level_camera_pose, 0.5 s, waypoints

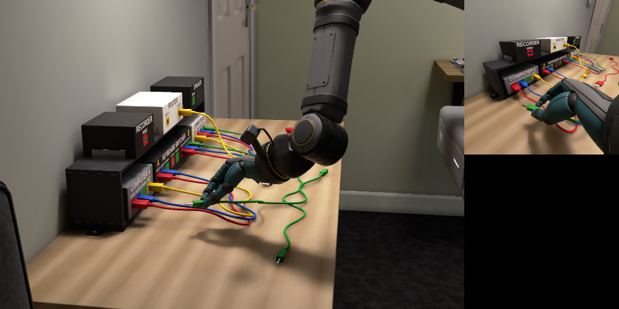R -43 348 955, -72 68 -13, -20 -2 98, 0, tips 13 31 104, 14 49 105, 5 37 53. Base. Camera 1165, 0 28 96, 100 1 0
R489587489428568487480498598000t500500500i500500500m500500500 B500500500

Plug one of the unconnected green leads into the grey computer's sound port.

R480588510427567514513494599000t500505499i501494498
